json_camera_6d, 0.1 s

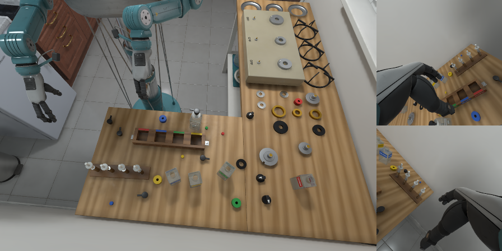R -512 -74 707, -1 43 90, 5 90 -43, 96, tips 15 -12 123, 24 105 124, 6 106 125. L -163 -146 686, -1 43 90, -5 -90 42, 74, tips 15 -2 125, 24 -91 126, 6 -91 125. Base. Camera 893, 1 -43 -90
{"right": {"position": [-0.512, -0.074, 0.707], "rotation": [0.999, -0.045, 0.029, 0.053, 0.903, -0.426], "gripper": 0.096, "thumb": [0.015, -0.012, 0.123], "index": [0.024, 0.105, 0.124], "middle": [0.006, 0.106, 0.125]}, "left": {"position": [-0.163, -0.146, 0.686], "rotation": [-0.999, 0.045, -0.029, -0.053, -0.904, 0.425], "gripper": 0.074, "thumb": [0.015, -0.002, 0.125], "index": [0.024, -0.091, 0.126], "middle": [0.006, -0.091, 0.125]}, "base": [0.000, 0.000, 0.000]}

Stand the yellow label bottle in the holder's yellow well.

{"right": {"position": [-0.513, -0.075, 0.707], "rotation": [0.999, -0.045, 0.028, 0.053, 0.903, -0.426], "gripper": 0.096, "thumb": [0.015, -0.012, 0.123], "index": [0.023, 0.105, 0.124], "middle": [0.006, 0.106, 0.125]}, "left": {"position": [-0.165, -0.147, 0.686], "rotation": [-0.999, 0.045, -0.028, -0.053, -0.903, 0.426], "gripper": 0.074, "thumb": [0.015, -0.002, 0.125], "index": [0.024, -0.091, 0.126], "middle": [0.007, -0.091, 0.125]}, "base": [0.008, 0.015, -0.026]}
